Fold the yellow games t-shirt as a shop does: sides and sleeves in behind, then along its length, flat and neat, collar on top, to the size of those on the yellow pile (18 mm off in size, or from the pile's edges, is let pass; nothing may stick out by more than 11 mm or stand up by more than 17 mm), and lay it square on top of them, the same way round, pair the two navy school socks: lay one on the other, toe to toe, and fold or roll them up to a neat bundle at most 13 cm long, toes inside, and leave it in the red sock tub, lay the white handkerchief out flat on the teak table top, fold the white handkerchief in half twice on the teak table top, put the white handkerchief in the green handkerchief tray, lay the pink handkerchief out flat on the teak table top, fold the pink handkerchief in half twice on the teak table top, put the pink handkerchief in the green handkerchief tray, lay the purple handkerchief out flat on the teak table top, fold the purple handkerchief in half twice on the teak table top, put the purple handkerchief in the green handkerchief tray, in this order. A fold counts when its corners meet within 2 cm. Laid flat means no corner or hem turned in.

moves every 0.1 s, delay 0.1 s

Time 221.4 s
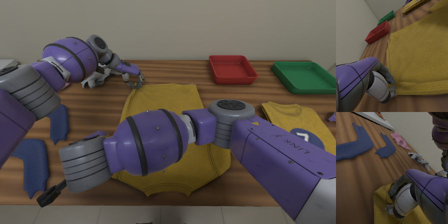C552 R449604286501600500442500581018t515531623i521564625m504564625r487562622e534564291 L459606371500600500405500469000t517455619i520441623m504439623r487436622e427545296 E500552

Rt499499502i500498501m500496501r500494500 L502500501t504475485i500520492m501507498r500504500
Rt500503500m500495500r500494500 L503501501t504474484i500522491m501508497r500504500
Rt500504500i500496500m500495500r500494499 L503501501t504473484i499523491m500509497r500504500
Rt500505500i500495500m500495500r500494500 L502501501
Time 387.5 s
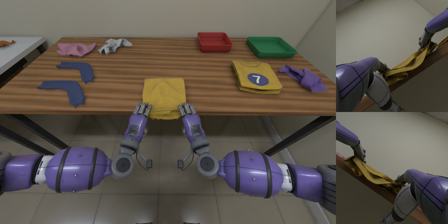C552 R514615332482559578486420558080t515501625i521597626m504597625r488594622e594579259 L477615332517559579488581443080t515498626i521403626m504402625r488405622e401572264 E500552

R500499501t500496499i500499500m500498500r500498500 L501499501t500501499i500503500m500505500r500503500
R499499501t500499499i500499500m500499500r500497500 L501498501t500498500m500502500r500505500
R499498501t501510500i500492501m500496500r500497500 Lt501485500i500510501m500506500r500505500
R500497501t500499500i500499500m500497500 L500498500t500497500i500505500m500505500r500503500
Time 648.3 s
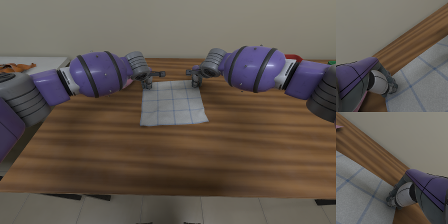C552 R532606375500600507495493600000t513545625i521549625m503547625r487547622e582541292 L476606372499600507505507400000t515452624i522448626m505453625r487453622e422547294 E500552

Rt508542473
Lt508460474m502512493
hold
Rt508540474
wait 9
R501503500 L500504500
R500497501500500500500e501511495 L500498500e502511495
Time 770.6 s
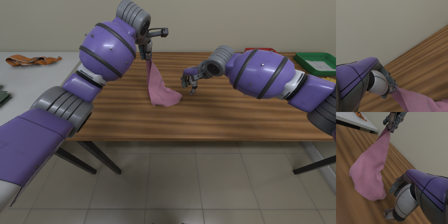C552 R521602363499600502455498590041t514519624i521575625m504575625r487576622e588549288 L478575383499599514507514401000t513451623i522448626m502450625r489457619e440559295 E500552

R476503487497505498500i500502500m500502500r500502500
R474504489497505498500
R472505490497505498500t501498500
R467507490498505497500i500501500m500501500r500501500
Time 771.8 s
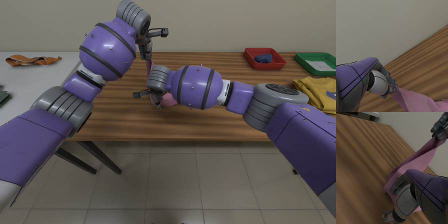C552 R487614350510599494475508596049t515515624i521579625m504579625r487579622e557557297 L478575383499599514507514401000t513451623i522448626m502450625r489457619e440559295 E500552

R498511502
R499510503
R499509504
R500508504
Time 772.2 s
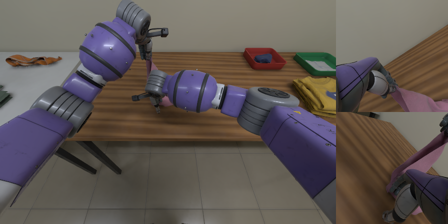C552 R486619351510599494476509597049t515515624i521579625m504579625r487580622e554559296 L478575383499599514507514401000t513451623i522448626m502450625r489457619e440559295 E500552

R500507504
R501506504
R501505503
hold
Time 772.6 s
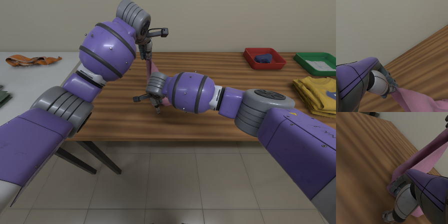C552 R486622353510599494476509597049t515515624i521579625m504579625r487580622e553560296 L478575383499599514507514401000t513451623i522448626m502450625r489457619e440559295 E500552

R500502500
hold
R500501500 L500500500
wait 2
R501501497499500499500 L498501498
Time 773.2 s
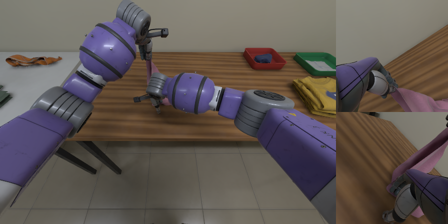C552 R486622353510599494476508597049t515515624i521579625m504579625r487580622e553560296 L478575383499599514507514401000t513451623i522448626m502450625r489457619e440559295 E500552

R503501494499501499500 L497502496500501500500
R504501491e506498500 L495504494500502500500
R504501490 L494505492500502500500
R504501489500501500500 L494506491500502500500
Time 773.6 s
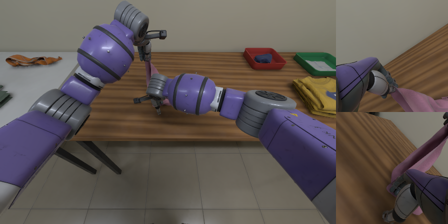C552 R487622351510599493476509597050t515515624i521580625m504579625r487580622e554560296 L477576382499599514505514401000t513451623i522448626m502450625r489457619e438561294 E500552

R504501487 L493507490501503500500
R505501486499502500500 L492507490501503500500e484508492
R505501486 L491507490500503500500
R506501485499501501500 L491508489500503499500
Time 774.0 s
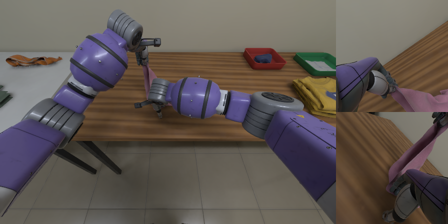C552 R488622346510599493478509597050t515515624i521580625m504579625r487580622e558561295 L474578378499599516502516401000t513451623i522448626m502450625r489457619e432565291 E500552

R506501485499501501500 L491508488500503499500
R505501485499502500500 L491508488500503500500
R505501485 L491508489501503500500
R505501486500501500500 L491507490501503500500
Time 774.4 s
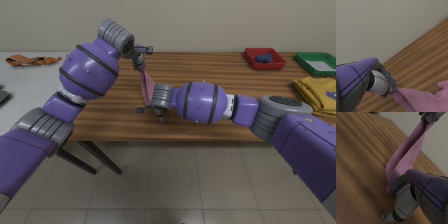C552 R491622340508599493480509598050t515515624i521580625m504579625r487580622e563563293 L470582373501599516497516401000t513451623i522448626m502450625r489457619e426569287 E500552

R505501487500501501500 L492507490500503500500
R504500488499501501500i499499500e507499498 L494506491500503500500
R504500489499501500500 L494506492500503500500
R503500491499501500500 L494504494
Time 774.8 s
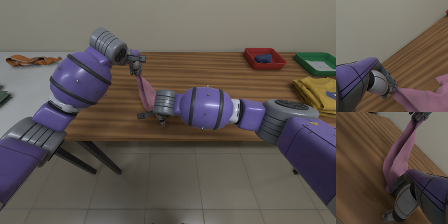C552 R493622334507599493481508598050t515515624i521580625m504579625r487580622e566564292 L467585368502599517493517402000t513451623i522448626m502450625r489457619e421572282 E500552

R502500494 L496504495500501500500
R501496497i501500500 L498502497500501500500
R500492500
R500487501
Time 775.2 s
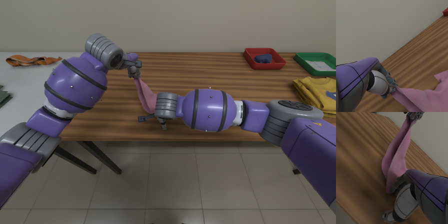C552 R493622331507599492482509598049t515515624i520579625m504579625r487580622e568564291 L465586366502598517490518402000t513451623i522448626m502450625r489457619e418573280 E500552

R500486500
R500489498
R500493498
R500496499
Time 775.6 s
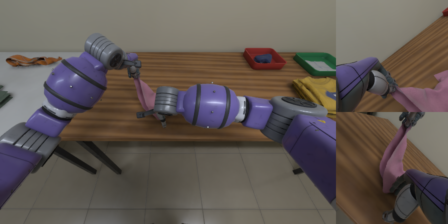C552 R493617331507599492482509598049t515515624i521579625m504579625r487580622e568562292 L465586366502598517490517402000t513451623i522448626m502450625r489457619e418573280 E500552

hold
R500500500
hold
R499500500500501500500
R496501503501504501500
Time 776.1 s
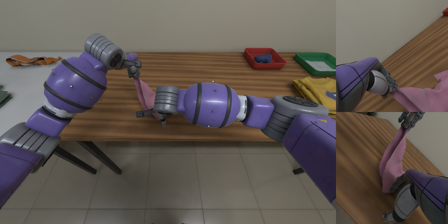C552 R494616331507599492482509598049t515515624i521579625m504579625r487580622e568561292 L465586366502598517490517402000t513451623i522448626m502450625r489457619e418573280 E500552

R492501507501506502500
R490503509501508502500
R490504508501510503500
R493506506501510503500
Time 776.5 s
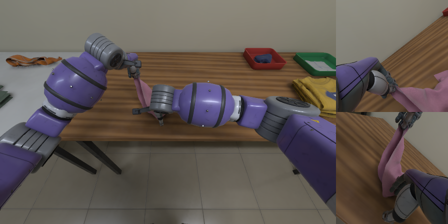C552 R491616333504600492490508599049t515515624i521579625m504579625r487580622e565563293 L465586366502598517490517402000t513451623i522448626m502450625r489457619e418573280 E500552

R496507504501509502500e492504500
R498508501501507501500e494503500
R499510500500505501500
R500510500500503500500
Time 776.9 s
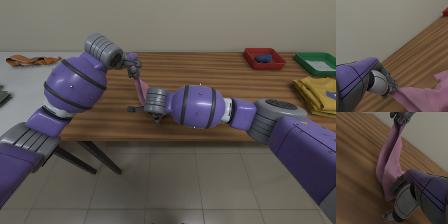C552 R488619335500600493503507600049t515515624i521579625m504579625r487580622e561565293 L465586366502598517490517402000t513451623i522448626m502450625r489457619e418573280 E500552

R500510500500502500500
hold
R500502500
R500501500500500500500
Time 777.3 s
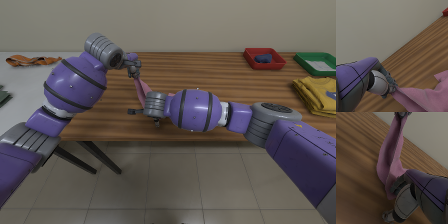C552 R488622335500600493507507600049t515515624i521579625m504579625r487580622e560567292 L465586366502598517490517402000t513451623i522448626m502450625r489457619e418573280 E500552

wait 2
R501502497i500501500m500501500 L500501498500501500500
R503503494 L500503495501502500500
R505503489499499500500 L500505491502502500500
R507502485 L500506488502503500500
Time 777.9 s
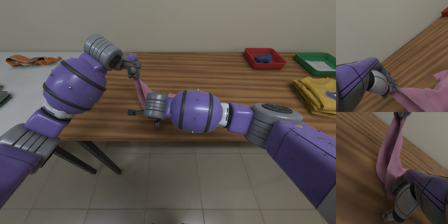C552 R489623334499600494507506600050t515515624i521580625m504580625r487580622e560567291 L465587365502598518489518402000t513451623i522448626m502450625r489457619e417573279 E500552

R508502482499498500500 L501507484502504500500
R509503481499498500500i500499500 L500507482502504500500
R510502480499498500500e514501496 L500508482503504499500
R510502480499498500500i499498500e513500496 L500508483503504499500
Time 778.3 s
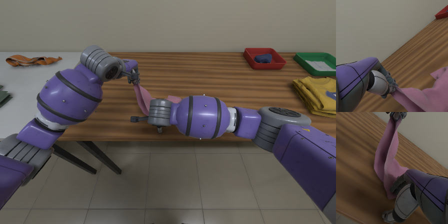C552 R491623328499600494504506600051t515515624i521580625m504580625r487580622e565568289 L465590359503598521484521404000t513451623i522448626m502450625r489457619e413576273 E500552

R509502482 L501508485502504499500
R507503484500499499500m500499501 L500506487502504500500
R506504486504498499500 L500506489501503500500
R506506486510499499500 L500504490501502500500
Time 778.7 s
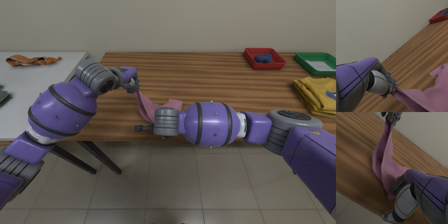C552 R495623320499600495502505600050t515515624i520579625m504580625r487580622e570569288 L465593353505597525479525406000t513451623i522448626m502450625r489457619e409579267 E500552

R506507486513499500500 L501504491501502499500
R505507486515499500500i501499500 L500504492501502499500
R505508487516500500500i501500500e503510491 L500504492501502500500
R505509488517500500500m500498500e501510492 L500504491501502500500
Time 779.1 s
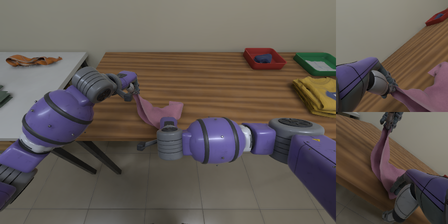C552 R497624316500599513500487599050t515515624i520579625m504580626r487580622e573573284 L465594349507596526477527407000t513451623i522449626m502450625r489457619e406580263 E500552

R505509488517500499500i500501500 L500504492501502500500
R504509488517500499500 L500504492501502500500
R504508490517500500500m500496499 L500503493501502500500e493498493
R504508491518500500500 L500503493501502499500
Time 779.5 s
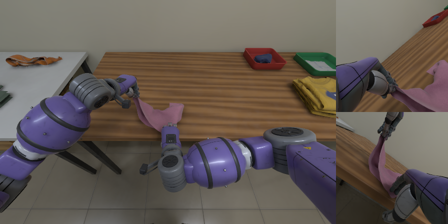C552 R498626312500592538500462592051t515515624i521580625m504581626r487580622e572577280 L465596345507596528474529408000t513451623i522449626m502450625r489457619e404581259 E500552

R503508493518500500500m500496499 L500503494501502499500
R502508494517500500500i500499500 L500503495
R503507495516500500500e496517484 L500502496501501500500
R503507496516500500500e498519479 L500502497501501500500
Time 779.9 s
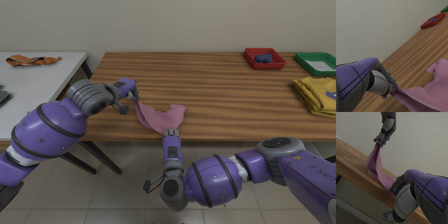C552 R500629310500579561500439579050t515515624i521580625m504580625r487580622e570583276 L465597342509595529472530409000t513451623i522449626m502450625r489457619e402580257 E500552

R502507497516500500500m499497500e497518479
R501506499514500500500i500498500e496514482 L500500498
R500504500508500500500e497509489 L500501499
Rm500497500
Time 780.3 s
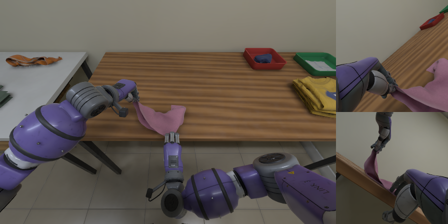C552 R500630310500563577500423563050t515515624i521580625m503580625r487580622e569590268 L465597341509595529471531409000t513451623i522449626m502450625r489457619e401580255 E500552

hold
R501501500
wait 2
R501498501m501497499
R501495503i499498500e504501496
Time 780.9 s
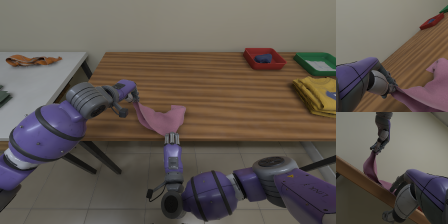C552 R500630310500562579500421562050t515515624i521580625m503579626r487580622e569591267 L465598341509595529471531409000t513451623i522449626m502450625r489457619e401580255 E500552

R502495508e506502494
R503498512i500501500m500501500
R503501510m500502501
R503503507
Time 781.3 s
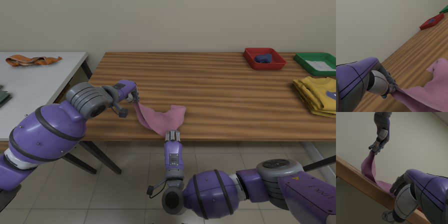C552 R501629312500562579500421562048t515515624i520578625m504577625r487580622e571591266 L465598341509595529471531409000t513451623i522449626m502450625r489457619e401580255 E500552

R501505503m500502500
R500505501
R500503498
R500501497t500502500i500497500m500497500r500497500 L500500500
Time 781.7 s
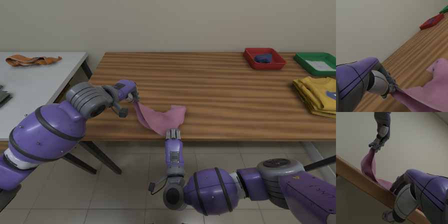C552 R502630314500562579500421562050t515515624i521580625m504580625r487580622e571591266 L465598341509595529471531409000t513451623i522449626m502450625r489457619e401580255 E500552

R500500497t500505500i500497500m500498500r500495500
R500499497t501516498i500491499m500495499
R500498497t500504500i500496500m500496500
R500498498t500502500i500495500m500495500r500496500
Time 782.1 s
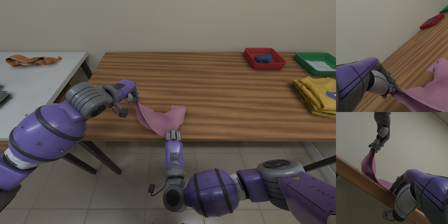C552 R502630313500562579500421562043t515520624i521579625m504579625r487575622e571591265 L465598341509595529471531409000t513451623i522449626m502450625r489457619e401580255 E500552

R500498498i500496500m500496500
R500498499t500502500i500495500m500495500r500495500
R500498499i500495500m500495500
R501497499t500503500i500495500m500495500r500495500
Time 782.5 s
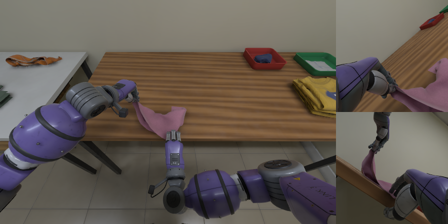C552 R502629312500562579500421562036t515523624i521574625m504574625r487571622e572591265 L465598341509595529471531409000t513451623i522449626m502450625r489457619e401580255 E500552

R501497499t500503500i500495500m500495500
R500498499i500494500m500495500r500495500
R500498499t500503500i500494500m500495500
R500498498i500494500m500495500r500495500
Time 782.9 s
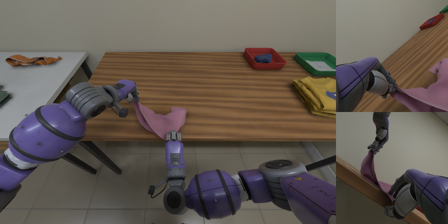C552 R502628312500562579500421562028t515526624i521569626m504569626r487566622e572591265 L465597341509595529471531409000t513451623i522449626m502450625r489457619e401580255 E500552

R500498498t499503501i500493500m500494500r500495500
R500498499t499503500i500493499m500494499r500494500
R500498500t500504500i500492499m500494499r500494500
R500498500t500505500i500492500m500494500r500494500
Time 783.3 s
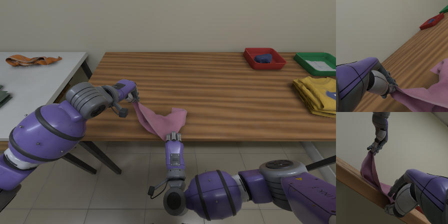C552 R502627311500562579500421562019t515529625i521563626m504563626r487560622e572590265 L465598341509595529471531409000t513451623i522449626m502450625r489457619e401580255 E500552

R500498501i500493500m500495500r500494500
Rt500505500i500492499m500495500r500494500
R500500501t500505500i500490498m500494499r500494500
Rt500505500i500493499m500494500r500499499
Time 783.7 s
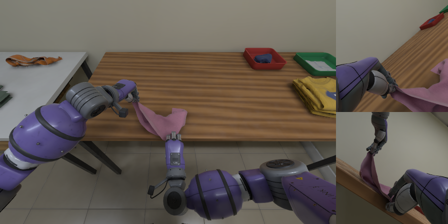C552 R502626312500562579500421562008t515534625i521558627m504558626r487552622e573590265 L465598341509595529471531409000t513451623i522449626m502450625r489457619e401580255 E500552

Rt500506500i499497499m500493499
Rt500506500m500495499
Rt500508499m500498498
Rt500508499
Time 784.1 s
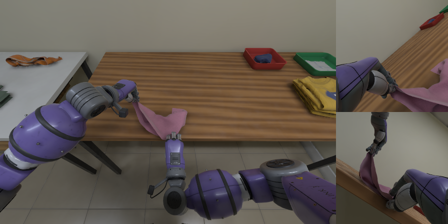C552 R502625312500561579500421561002t515539625i521556627m504556627r487551621e573590265 L465598341509595529471531409000t513451623i522449626m502450625r489457619e401580255 E500552

Rt501510496i500491497m500493497
hold
hold
hold
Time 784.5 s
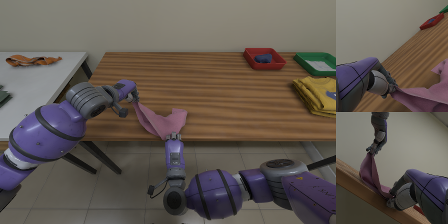C552 R502625312500561579500421561000t515541625i522556626m503556627r487551621e573590265 L465598341509595529471531409000t513451623i522449626m502450625r489457619e401580255 E500552

Rt501509497
R501501500
R502494504 L500497502
R503486508498499500500e507491508 L500494504501500500500
R504480512497498500500e511486512 L500492505
R504477516497498499500i499494498 L500492506
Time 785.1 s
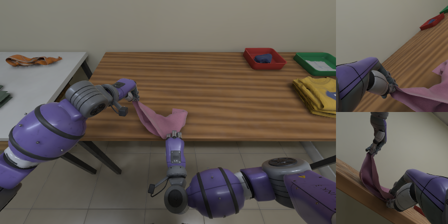C552 R502623313499563578499422563000t515539625i522553626m504552626r487551621e574589267 L465596342509595530471531409000t513451623i522449626m502450625r489457619e402580256 E500552

R504477516497498499500t501511497 L501491507501501500500
R504476516497498499500t501513496i499493498 L501490506
R505475517497498500500t501514495i499492497m501497498r500499500 L501489506501500499500
R505474518496497500500t501515495m501496498e513480512 L501488508
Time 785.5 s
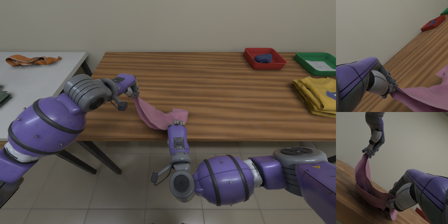C552 R504613319498566575496425566000t515540625i522553626m504552625r487551621e580582271 L466592345510595531470532410000t513451623i522449626m502450625r489457619e402579259 E500552

R504475519496496499500t501516494i499491496e513478513 L501487509501500499500
R505475520496497499500t502516494i499490496m500495498r501499500e512477512 L501486509
R505476520495497499500t502517494i499489496 L502486509501500500500
R505475522495497499500t502518493 L502485510502500500500
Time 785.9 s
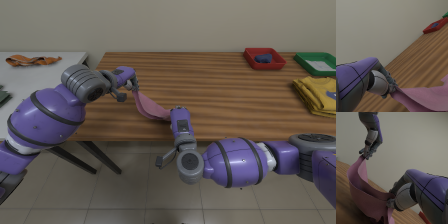C552 R506602327495571571493429570000t515540625i522554626m504552625r487550621e585574276 L466587348511594532471534410000t513451623i522449626m502450625r489457619e403577262 E500552

R505475523496496499500t502519492i498488495m500494497r500499499 L502485510
R505476522496496500500t502520492i498487495 L502485510501500500500
R505477522495496500500t502521491e510476508 L502484511502500500500
R505478522495496499500t503522491i498486494m501494497e509474509 L502484511
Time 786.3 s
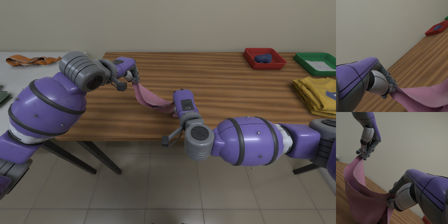C552 R508592336493575565488434574000t515541625i522553626m503552625r488549620e590565279 L467581353511594534471535411000t513451623i522449626m502450625r489457619e405575267 E500552

R506478523495497499500t503523490m501493497 L502483511501500499500
R506479522495497499500t503524490i497486494 L502483511502500499500
R506480522495496499500t503525489i497485494 L501483512
R505480522495496499500t504526488i497484493m501492496 L501483512
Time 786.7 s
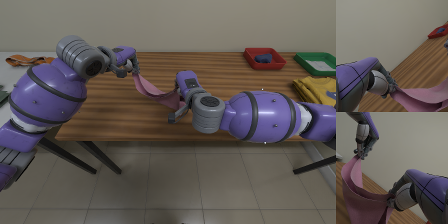C552 R510583346491580559483440579000t514541624i522553626m504552625r488549620e593554282 L468573357511593536472537412000t513451623i522449626m502450625r489457619e408573272 E500552

R505479522495497500500t504527488i498483493 L501484511501500499500
R505476521495497500500t505528487i500482492m501491496e505476504 L502484511502500499500
R506476520496496499500t505529486r500499500e503475504 L501485510
R506476520496496499500t504530485i501480491m501490495e501477504 L501485510502500500500
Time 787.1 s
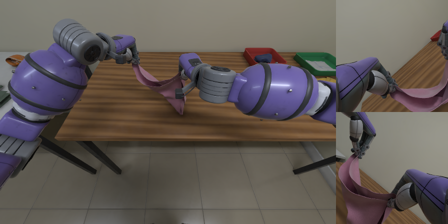C552 R512574355488585552479447582000t514542624i519554626m504552626r488549620e595545284 L468566362512592537472539412000t513451623i522449626m502450625r489457619e410569277 E500552

R505478519496497499500t504530485e500480504 L501486510
R504479518496497500500t505530484r500499500e499481504 L501487509
R504480516496497500500t506530484i498482491m500489494 L501488508501500500500
R504481516497498499500t506531484i499481491m501488494r500499499 L501488508
